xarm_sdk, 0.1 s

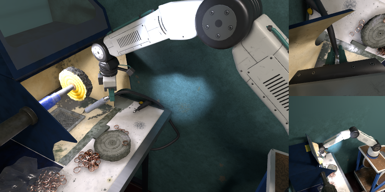R 965 -184 115, 4 -7 -100, -57 82 -7, 12. Camera 514 396 629, 37 -73 -58, -89 -46 0
arm.set_servo_cartesian([964.5, -183.9, 115.4, -175.7, -0.4, -144.9])
arm.set_gripper_position(92)

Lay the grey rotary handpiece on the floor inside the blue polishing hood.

arm.set_servo_cartesian([976.4, -180.3, 120.1, -175.4, 3.6, -150.9])
arm.set_gripper_position(0)
